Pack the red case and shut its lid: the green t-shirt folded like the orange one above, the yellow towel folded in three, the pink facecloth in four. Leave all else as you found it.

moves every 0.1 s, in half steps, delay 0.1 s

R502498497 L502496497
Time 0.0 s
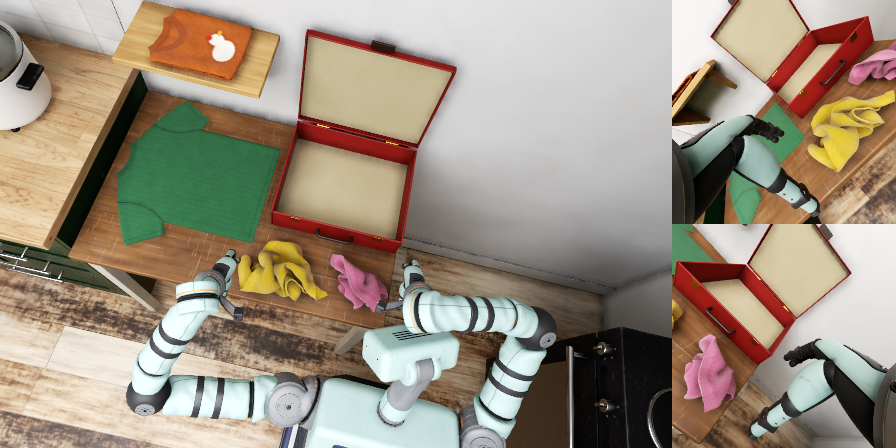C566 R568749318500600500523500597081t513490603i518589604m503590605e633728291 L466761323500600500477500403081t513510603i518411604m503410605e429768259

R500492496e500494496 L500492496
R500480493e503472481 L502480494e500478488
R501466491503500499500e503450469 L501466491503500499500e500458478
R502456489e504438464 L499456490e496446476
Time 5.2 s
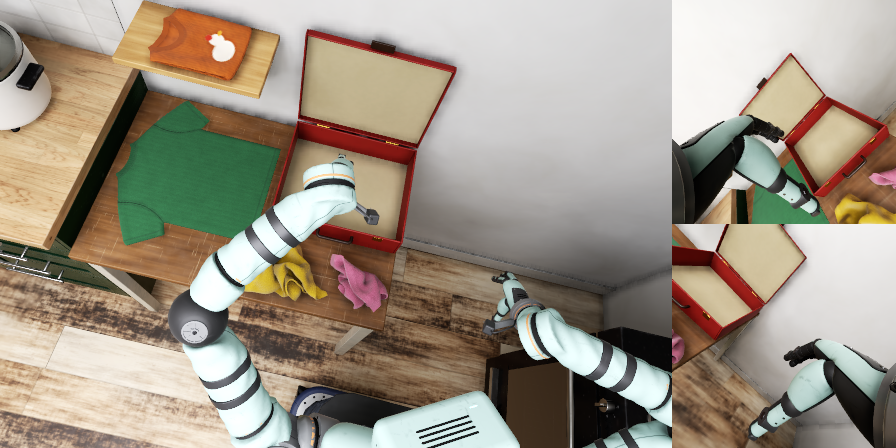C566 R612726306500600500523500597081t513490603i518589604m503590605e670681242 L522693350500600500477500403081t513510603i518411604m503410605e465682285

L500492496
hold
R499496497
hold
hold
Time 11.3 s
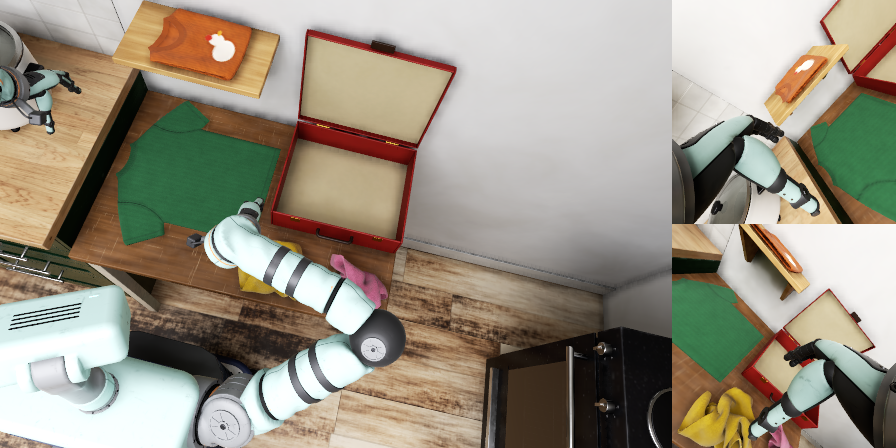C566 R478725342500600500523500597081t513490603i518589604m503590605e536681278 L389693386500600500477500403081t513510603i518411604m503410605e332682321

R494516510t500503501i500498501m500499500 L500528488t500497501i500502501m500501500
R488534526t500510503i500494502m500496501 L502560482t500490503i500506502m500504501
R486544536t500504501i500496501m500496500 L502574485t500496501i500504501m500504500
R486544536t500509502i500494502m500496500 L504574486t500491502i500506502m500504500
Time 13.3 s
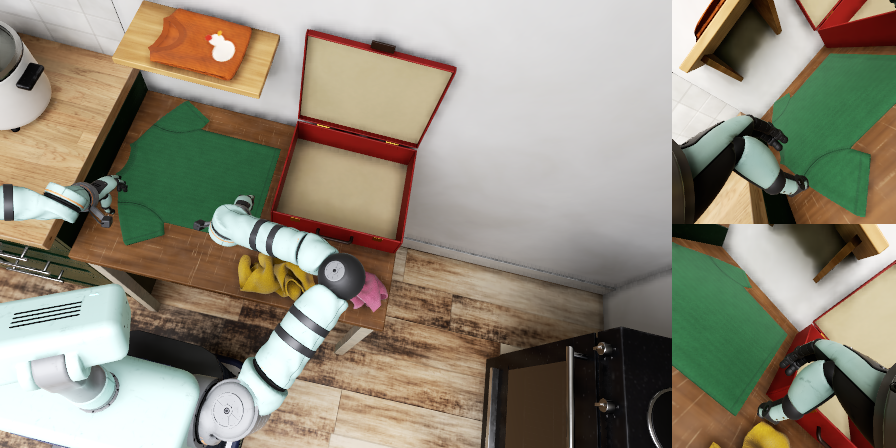C566 R470777369500600500523500597050t513508605i518571605m504570605e525706310 L392771371500600500477500403044t513486604i518428606m504430605e324694325

R496552510t500501500i500498500 L501572484t500499500i500498500m500501500e528514527
R499554509t500503500i500496500m500496500 L502570482t500488498i500503499m500504499
R499554509t500504499i500496499 L502570482t500499500m500502500
R498550506t501515498i500490499m500495499 L501568484i500502499
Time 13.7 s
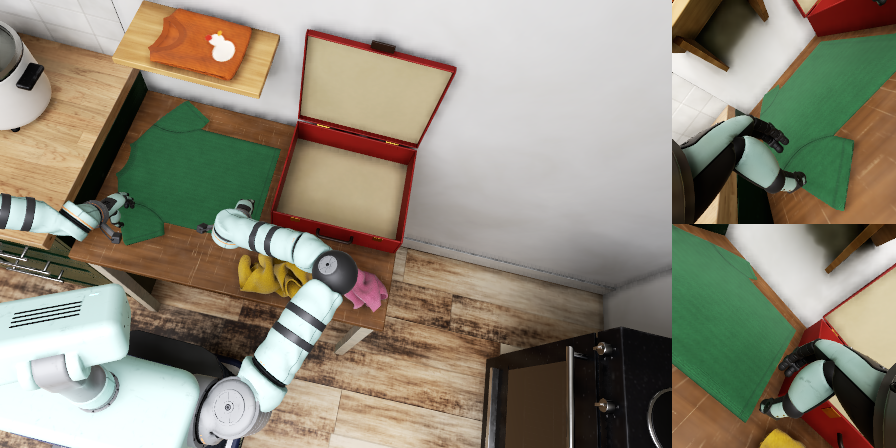C566 R469788371500600500523500597043t513511605i517567605m504567605e523712313 L392786369500600500477500403038t513482604i518430606m504433605e328697329

R499528502t500501500i500499500m500499500 L502540489i500501500
R501506498 L500510496i500502500
L499496497i500503500
Lt500501500
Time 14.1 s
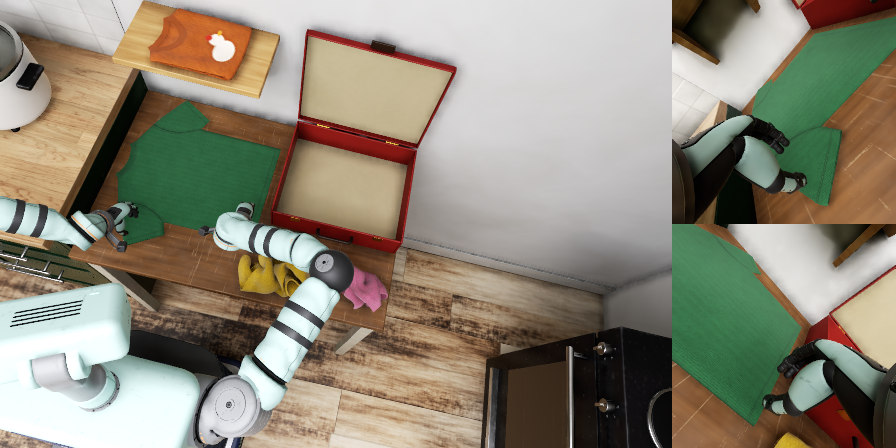C566 R469793372500600500523500597038t513515605i518565605m504565605e522717315 L392794367500600500477500403040t513486605i517433605m504434605e331702333

R499500497 L501498498
R500510500 L500508500
R500518500 L498510499
R501514498
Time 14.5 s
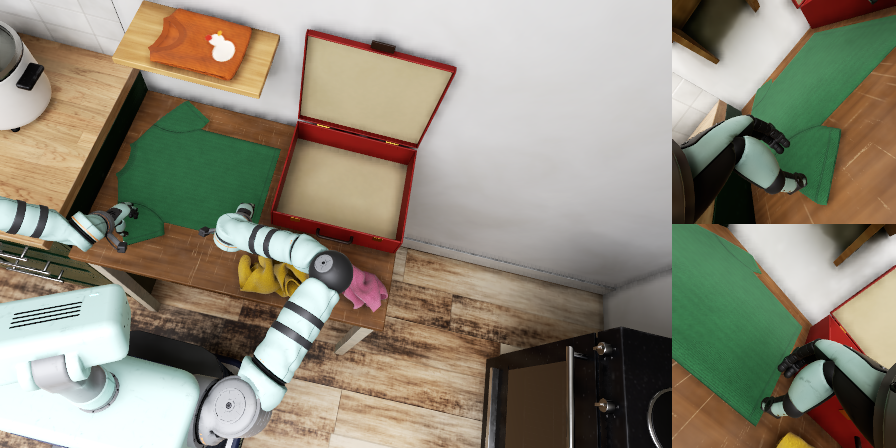C566 R469796372500600500523500597039t513513605i518565605m504565605e521718315 L392795367500600500477500403040t513487605i517434605m504434605e331703333

hold
hold
hold
hold
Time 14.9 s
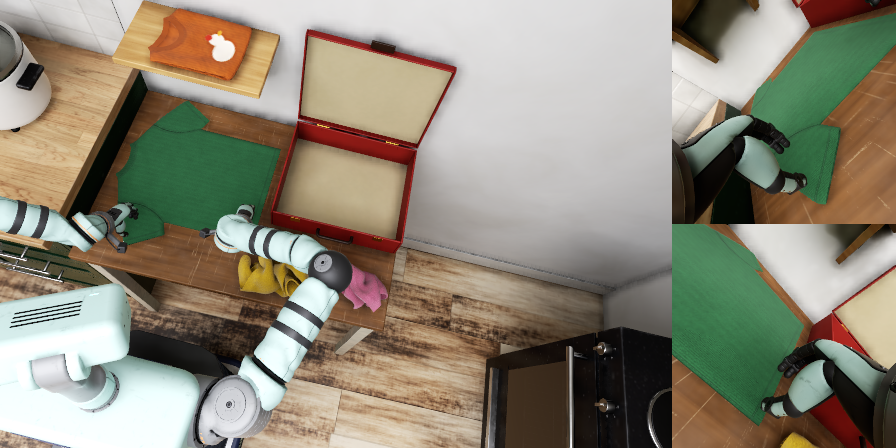C566 R469797372500600500523500597039t513513605i518565605m504565605e521719315 L392795367500600500477500403040t513487605i517434605m504434605e331703333

R499498497 L499498497
R499500497
L499500497
R501498498
hold
